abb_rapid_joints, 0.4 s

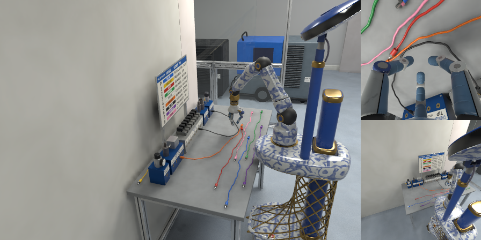R joints 37 31 4 110 -6 37 -52, 425 -251 918, 0 -3 -100, 92 38 -1, 33, tips 0 -25 147, 21 12 146, -22 12 147. Torso joints 571. Base. Camera 21 1648 1928, 36 -82 -45, -93 -37 -7
MoveAbsJ [36.9,31.4,4.0,110.0,-5.7,37.5,-51.5], vmax, fine, tool0;
g_MoveTo 33.1;
Set_thumb [0.0,-24.6,146.7];
Set_index [21.1,12.3,146.5];
Set_middle [-21.5,11.9,146.7];
Set_torso [571.1];
Set_base [0.0,0.0,0.0];

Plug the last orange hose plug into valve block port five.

MoveAbsJ [45.8,37.8,0.4,101.1,-1.6,41.2,-51.6], vmax, fine, tool0;
g_MoveTo 33.4;
Set_thumb [0.0,-24.7,146.7];
Set_index [21.1,12.5,146.4];
Set_middle [-22.2,12.6,146.8];
Set_base [-0.1,0.0,0.0];
